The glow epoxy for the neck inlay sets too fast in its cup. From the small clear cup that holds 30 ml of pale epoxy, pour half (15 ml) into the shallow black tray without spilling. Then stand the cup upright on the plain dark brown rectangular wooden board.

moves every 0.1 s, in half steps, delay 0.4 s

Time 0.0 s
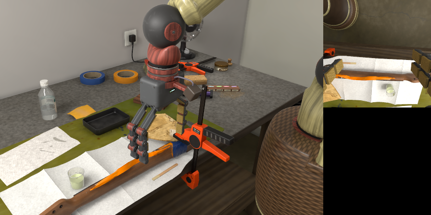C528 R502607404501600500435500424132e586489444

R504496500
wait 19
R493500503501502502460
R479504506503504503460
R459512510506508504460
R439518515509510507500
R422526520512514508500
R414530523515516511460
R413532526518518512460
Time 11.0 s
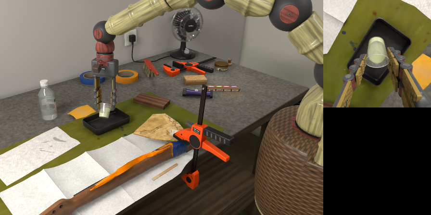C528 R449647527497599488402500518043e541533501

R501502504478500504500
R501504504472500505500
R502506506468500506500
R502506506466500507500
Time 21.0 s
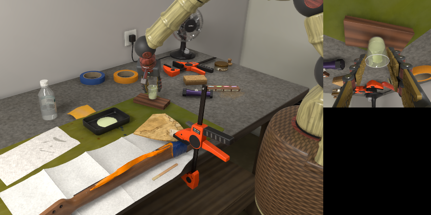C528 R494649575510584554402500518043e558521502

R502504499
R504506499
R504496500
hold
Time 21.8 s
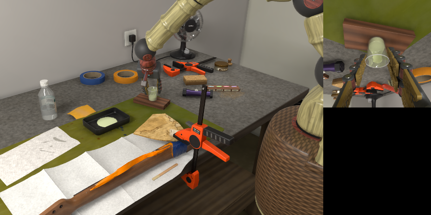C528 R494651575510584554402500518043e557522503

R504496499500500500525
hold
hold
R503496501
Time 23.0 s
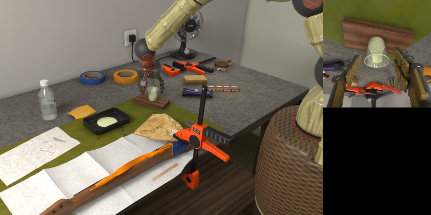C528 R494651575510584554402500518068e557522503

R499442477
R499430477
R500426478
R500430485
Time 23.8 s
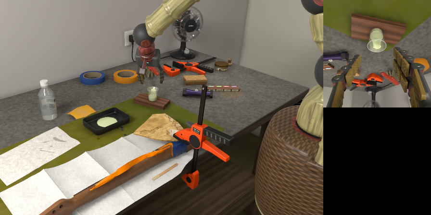C528 R493633568510584554402500518068e563511496

hold
hold
hold
hold
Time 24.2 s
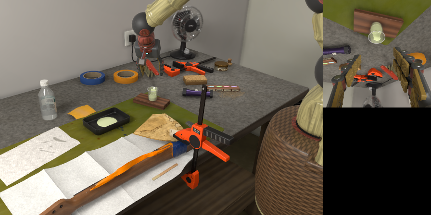C528 R493626567510584553402500518068e565507495

hold
hold
hold
hold
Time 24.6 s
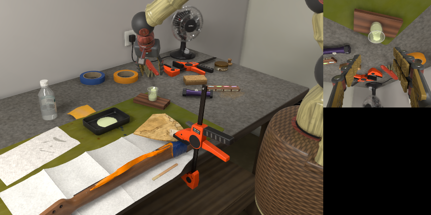C528 R493626567510584554402500518068e565507495

hold
hold
hold
hold
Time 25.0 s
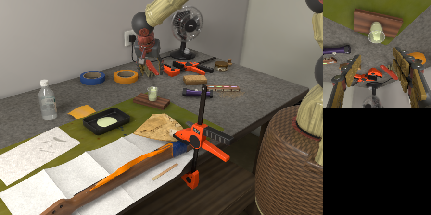C528 R493626567510584554402500518068e565507495

hold
hold
hold
hold
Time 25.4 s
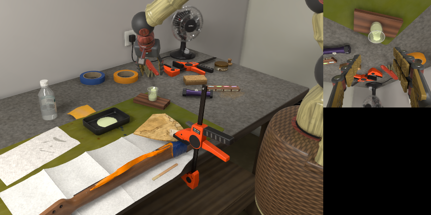C528 R493626567510584554402500518068e565507495

hold
hold
hold
hold
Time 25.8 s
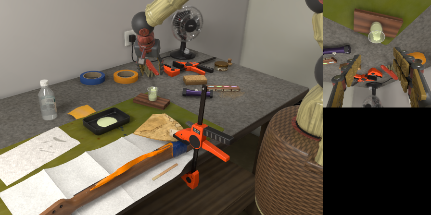C528 R493626567510584554402500518068e565507495

done
